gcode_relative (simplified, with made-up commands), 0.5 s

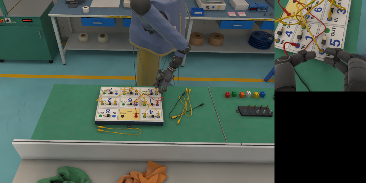R 450 -575 84, -15 -48 -87, -81 56 -17, 23, tips 0 -23 158, 15 22 160, -15 21 160. Base. Camera 1166 -1551 1194, -50 53 -68, 71 70 2

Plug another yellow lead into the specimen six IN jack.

G91 G1 X41.2 Y-6.2 Z73.7 A1.4 B-14.4 C-27.4 S22.2
